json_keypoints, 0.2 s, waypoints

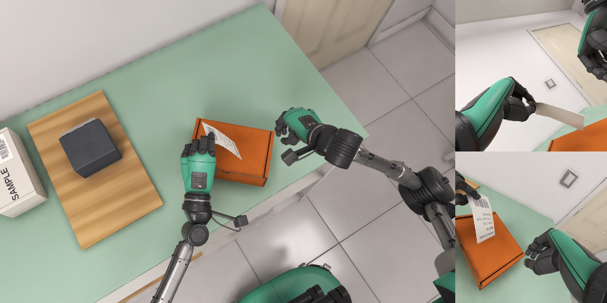R 562 -94 163, 11 13 -98, 99 -13 10, 5, tips 15 37 125, 21 57 125, 4 57 125, -13 57 121, -28 60 109. L 623 78 198, 80 -46 -38, -33 20 -92, 0, tips 13 -44 123, 18 -52 125, 6 -45 63, -10 -43 56, -22 -42 51. Base. Camera 327 197 962, 30 -17 -94, -44 -90 2
{"right": {"points": [548.8, -110.1, 280.8, 550.0, -92.8, 161.4, 574.9, -96.0, 163.8], "thumb": [14.6, 36.8, 124.7], "index": [21.2, 57.0, 125.3], "middle": [4.2, 57.1, 125.4], "ring": [-12.8, 57.0, 121.2], "little": [-27.6, 59.8, 109.4]}, "left": {"points": [527.2, 133.5, 244.2, 619.8, 79.9, 188.9, 626.4, 75.9, 207.3], "thumb": [13.3, -44.2, 122.9], "index": [17.9, -52.3, 124.9], "middle": [6.1, -44.8, 62.7], "ring": [-10.1, -42.7, 55.6], "little": [-22.1, -42.1, 51.0]}, "base": [0.0, 0.0, 0.000]}

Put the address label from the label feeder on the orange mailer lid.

{"right": {"points": [548.7, -111.7, 280.8, 550.0, -94.4, 161.4, 574.9, -97.5, 163.9], "thumb": [14.7, 36.8, 124.8], "index": [21.2, 57.1, 125.3], "middle": [4.3, 57.3, 125.6], "ring": [-12.8, 57.0, 121.3], "little": [-27.7, 59.8, 109.4]}, "left": {"points": [527.5, 132.6, 244.3, 620.1, 79.2, 188.9, 626.7, 75.0, 207.7], "thumb": [25.0, -59.3, 116.7], "index": [19.5, -37.1, 118.0], "middle": [6.1, -44.3, 63.6], "ring": [-9.7, -41.5, 56.3], "little": [-21.7, -42.2, 51.2]}}
